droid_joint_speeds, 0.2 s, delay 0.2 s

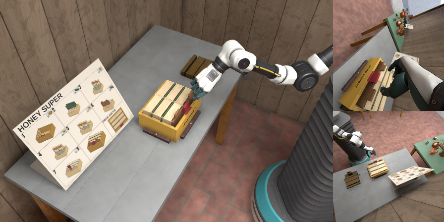R joints 39 -6 81 7 -76 -60, 657 -172 205, 38 -31 -87, 61 79 -2, 35, tips 15 13 124, 15 81 125, 6 44 74, -10 40 66, -21 39 60. Torso joints 402. Base. Camera 898 726 1163, -8 -65 -76, -99 12 0

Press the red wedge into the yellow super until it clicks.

[-0.03, -0.03, 0.12, -0.03, -0.10, 0.01, 0.64, 0.000, 0.000, 0.000, 0.000, 0.000, 0.000, 0.000, 0.000, 0.000, 0.000, 0.000, 0.000, 0.000, 0.000, 0.000, 0.000, 0.000, 0.000, 0.00]
